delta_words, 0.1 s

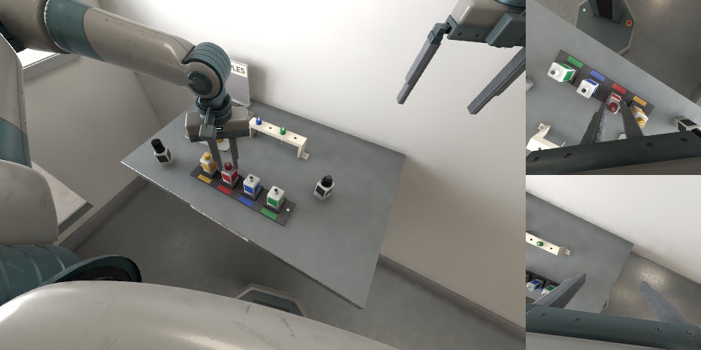R 364 267 379, 0 100 0, 97 0 -25, 128. L -96 449 355, 0 100 0, -99 0 -15, 31. Base. Camera 535, 0 81 58, 100 0 0

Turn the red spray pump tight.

R right 0 L right 0 ccw 36 B500500500
